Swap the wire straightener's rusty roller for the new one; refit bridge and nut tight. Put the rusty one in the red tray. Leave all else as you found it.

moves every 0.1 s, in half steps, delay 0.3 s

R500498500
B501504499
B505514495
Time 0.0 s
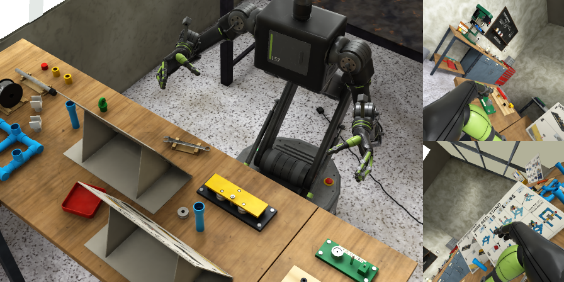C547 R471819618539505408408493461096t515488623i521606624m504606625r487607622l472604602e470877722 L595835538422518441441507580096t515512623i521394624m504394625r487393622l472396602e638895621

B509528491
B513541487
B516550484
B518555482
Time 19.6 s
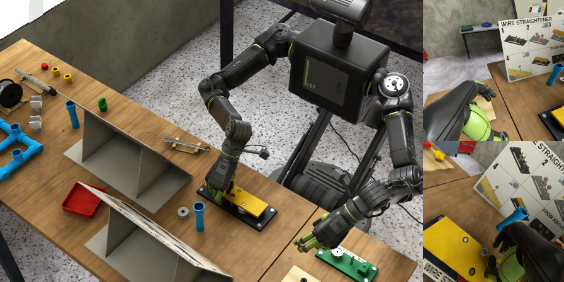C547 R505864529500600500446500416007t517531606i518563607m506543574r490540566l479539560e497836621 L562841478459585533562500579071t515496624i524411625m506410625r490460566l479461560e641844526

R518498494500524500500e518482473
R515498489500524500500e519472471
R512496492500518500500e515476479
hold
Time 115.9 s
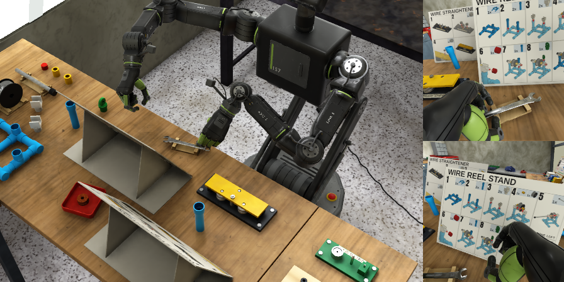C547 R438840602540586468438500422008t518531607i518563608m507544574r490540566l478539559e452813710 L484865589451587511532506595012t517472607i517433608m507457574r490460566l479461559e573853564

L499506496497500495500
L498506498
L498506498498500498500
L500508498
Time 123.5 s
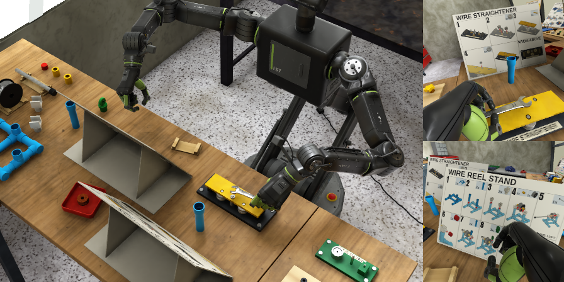C547 R438840602540586468438500422008t518531607i518563608m507544574r490540566l478539559e452814710 L531857516458588524559506581002t518467607i519443609m507456564r490458558l478459552e632845550

hold
hold
hold
hold
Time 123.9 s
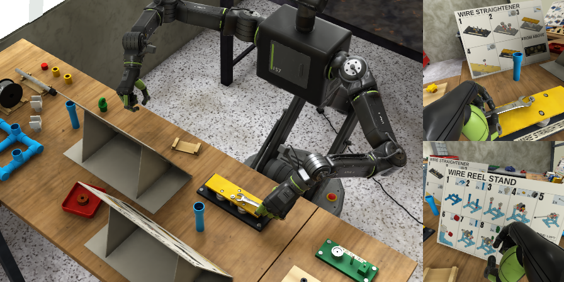C547 R438840602540586469438500422008t518531607i518563608m507544574r490540566l478539559e452814710 L532859514459588525559505580002t518467607i519443609m507456564r490458558l478459552e632846550

hold
L502496502
L501496504500502500500
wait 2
L498502502499500504500
L495508503498502508500
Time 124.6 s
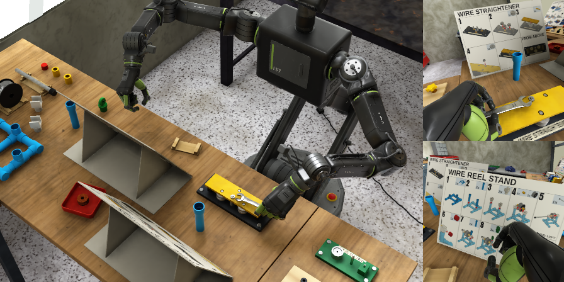C547 R438840602540586468438500422008t518531607i518563608m507544574r490540566l478539559e452814710 L532859514459588525560505580002t518467607i519443609m507456564r490458558l478459552e632846550

L495510505498504510500
L495510505500504510500
L495508503500502508500
L495508503499502506500
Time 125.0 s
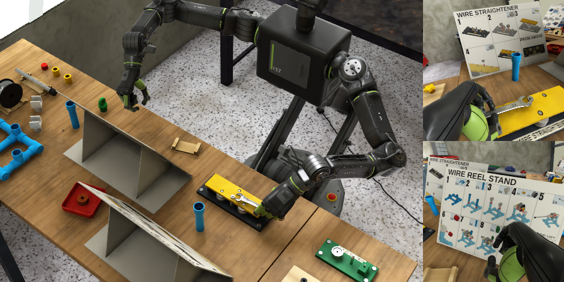C547 R438840602540586469438500422008t518531607i518563608m507544574r490540566l478539559e452814710 L531861515455586525561509579002t518467607i519443609m507456564r490458558l478459552e633848551

L495506503
L497506503
hold
hold
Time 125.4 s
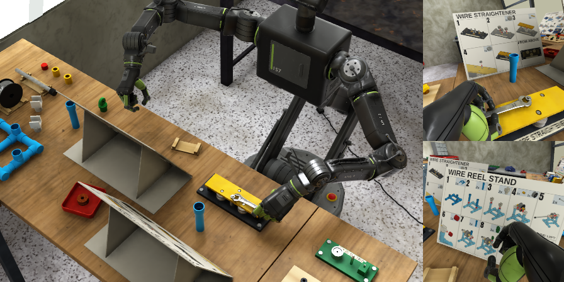C547 R438840602540586469438500422008t518531607i518563608m507544574r490540566l478539559e452814710 L529862515452584525562512578002t518467607i519443609m507456564r490458558l478459552e634850552

hold
L504496501
L506496499
L509496498498500500500
L509496496497502497500
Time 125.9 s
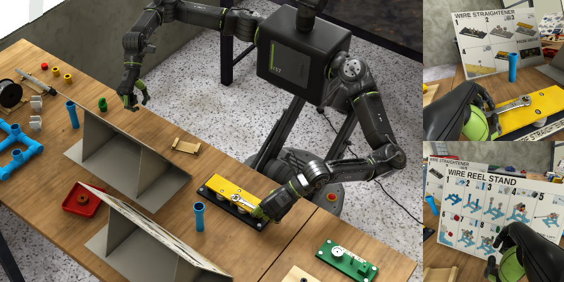C547 R438840602540586469438500422008t518531607i518563608m507544574r490540566l478539559e452814710 L529863515452584525562512578002t518467607i519443609m507456564r490458558l478459552e634850552

L504496499
L497496503
L490498506
L490498506
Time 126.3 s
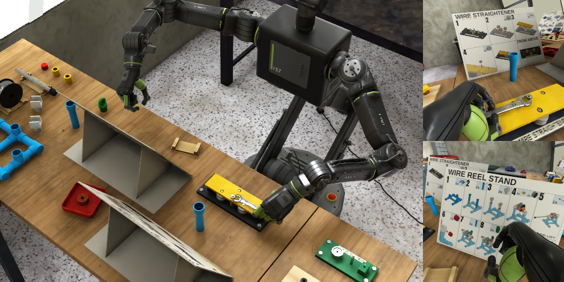C547 R438840602540586468438500422008t518531607i518563608m507544574r490540566l478539559e452814710 L530863514453585524563512577002t518467607i519443609m507456564r490458558l478459552e634849552

L493498505t498497498i501506496r500499499
L493498505
L493498505
L495496505
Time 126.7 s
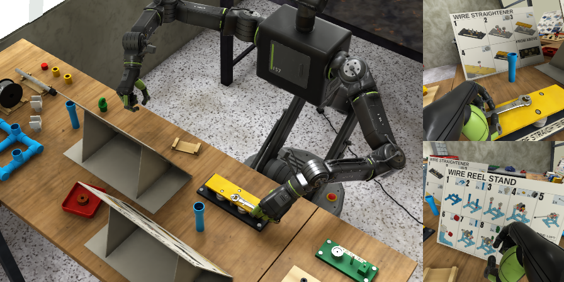C547 R438840602540586469438500422008t518531607i518563608m507544574r490540566l478539559e452814710 L528863515453585524563512577002t518467607i518443608m507456564r490458558l478459552e632850552

L497496503
hold
hold
Lt500498499i501504498
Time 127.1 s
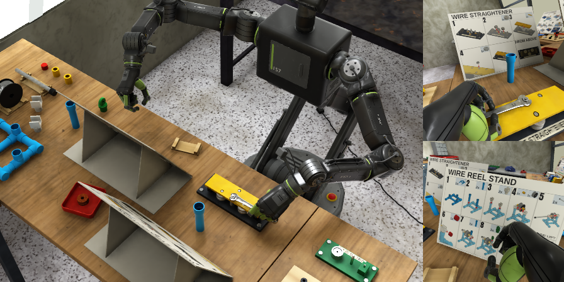C547 R438840602540586469438500422008t518531607i518563608m507544574r490540566l478539559e452814710 L527863516453585525563512577002t517467607i518443608m507456564r490458557l478459552e631850551

L500498502t500499499i500502499
Lt500501500i500499500
L502498502t500504500i500497500
Lt500506500i499494499
Lt500508501i499489500m500501505r500502503l500502502
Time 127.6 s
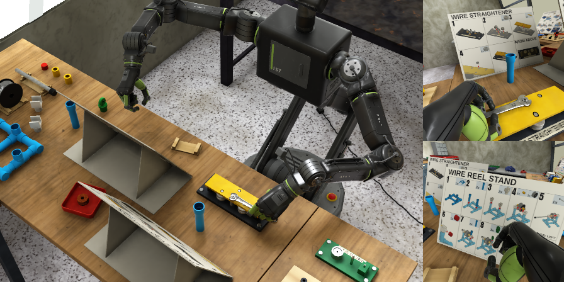C547 R438840602540586469438500422008t518531607i518563608m507544574r490540566l478539559e452814710 L527863516453585525563512577003t517467607i518442608m507456564r490458557l478459552e631850551

Li499491500m500501507r500503504l501502503
Lt500502500m500501507l500501502
Lt500501499m499500505r500500505l500500502
Ll500500502
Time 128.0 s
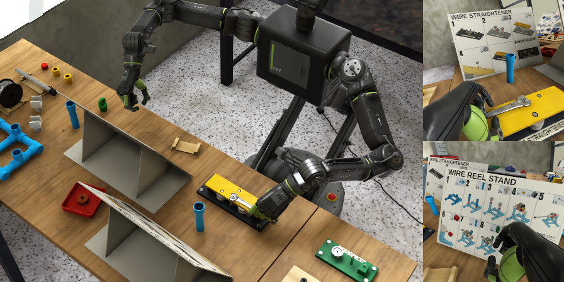C547 R438840602540586468438500422008t518531607i518563608m507544574r490540566l478539559e452814710 L527863516453585524563512577015t517475607i517432608m507457570r490460560l479461555e631850551

Lm500499502
Lr500500502l501500502
Lm500500501
L509494496l500500502
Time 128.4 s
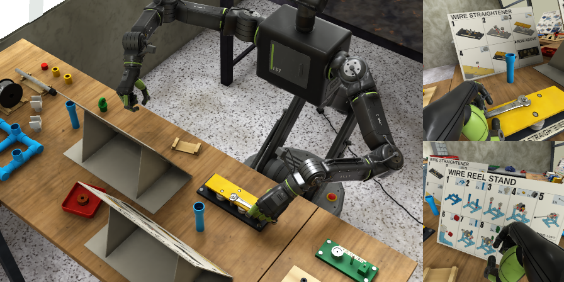C547 R438840602540586468438500422008t518531607i518563608m507544574r490540566l478539559e452814710 L527863516453585524563512577017t517475606i517431608m506456574r490460565l478461557e631850551

L517492489500498500500
L526494483502496498500
L531498478505496497500l501500501
L539502474507496497500
L541502472509496498500
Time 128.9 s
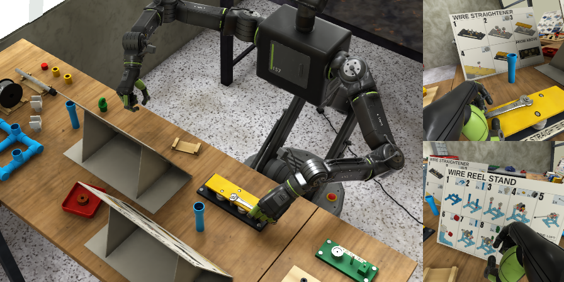C547 R438840602540586468438500422008t518531607i518563608m507544574r490540566l478539559e452814710 L530862514454585524562511578016t517475606i517431608m506456574r490460566l478461559e633849552

L536506475506496499500
L531508480504496499500
L523510487
L514508491
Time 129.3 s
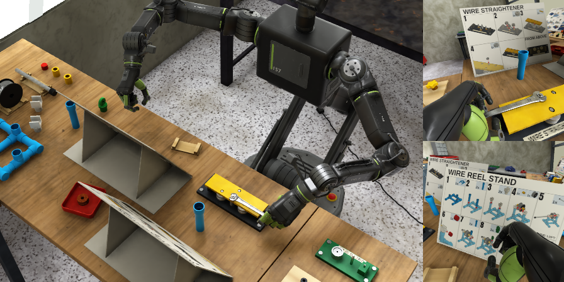C547 R438840602540586468438500422008t518531607i518563608m507544574r490540566l478539559e452814710 L537863508454585527560507580016t517475606i517431608m506457574r490460566l479461559e637848552

L507504497
hold
hold
L502498500
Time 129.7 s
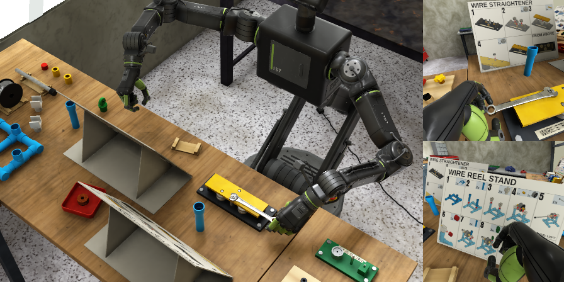C547 R438840602540586469438500422008t518531607i518563608m507544574r490540566l478539559e452814710 L541865505454584528559505581016t517475606i517431608m506457574r490460566l479461559e638848553

Lt500495500i500506499
L500498500500502500500
L496500499498504500500i501505500
L494502499498504500500i500505500
L494502499500504500500t500499500i500505500
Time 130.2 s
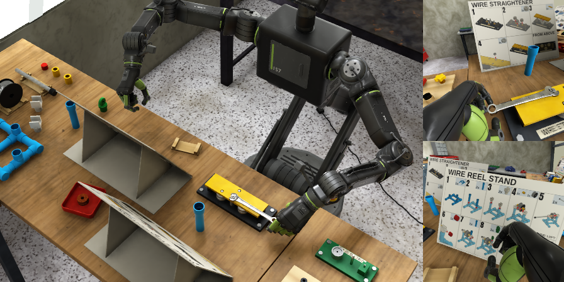C547 R438840602540586469438500422008t518531607i518563608m507544574r490540566l478539559e452814710 L541865505454584528560505580010t517471606i518436608m506457574r490460566l479461559e638848553

Lt500498500i500505500
Lt500501500i500501500
Lt501493497i501507496m500500499r500500499l500500499
Lt502487494i503512492m500500497r500500497l500500497
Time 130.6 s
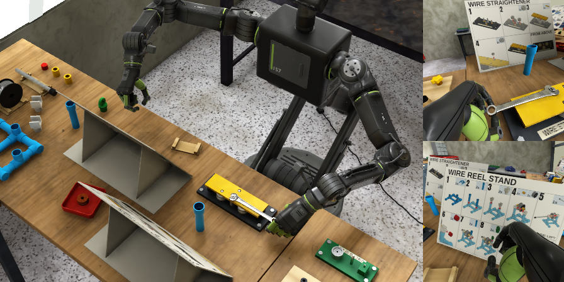C547 R438840602540586469438500422008t518531607i518563608m507544574r490540566l478539559e452814710 L540866505455585529561505579007t517470606i518439608m506457574r490460566l479461559e636848552

Li502511494
L500498500t501488494i502512493m500500497r500500497l501500497
L497494495498506498500t501490496i501510495m500500497r500500497l501499498
L492492490497512495500t501493497i502509496m500500497l501499498
L485494484497516497500t500494497i501508496m500500497r500500497l500500498
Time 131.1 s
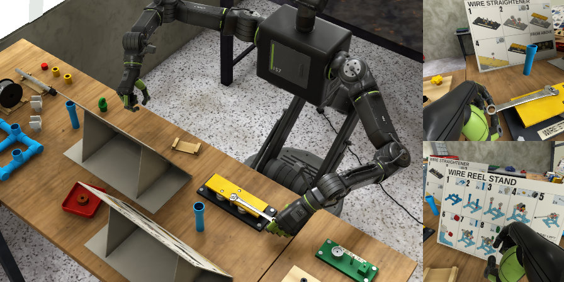C547 R438840602540586469438500422008t518531607i518563608m507544574r490540566l478539559e452814710 L540866505455585529561505579004t518468605i518440607m506457571r490460563l479461557e636848552

L482496482498520500500t501493496i502509495m500500497l500500498
L478498481500522500500m500500497r500499497l500500498
L476498480500524500500t501491495i503512493m500500497l500499498
L477498483500522500500t501489494i503513492r500499498
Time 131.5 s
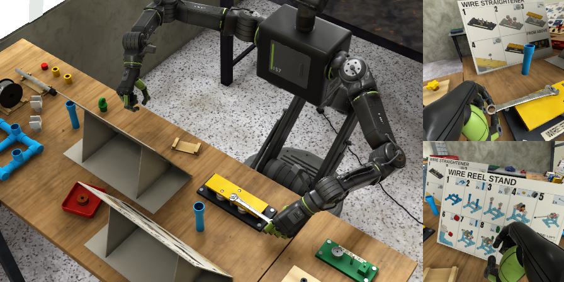C547 R438840602540586469438500422008t518531607i518563608m507544574r490540566l478539559e452814710 L538865502460586532569505572004t518468606i518440608m506457567r490460560l479460554e628847550

L480496487500518500500t501487493i502515491m500499498r500499499l500499499
L485496493500516500500t501485492i500517490l500499499
L488498497498512500500t501483491i499518489m500499499r499499499
L494498499498506500500t502485492i503517490r499499499
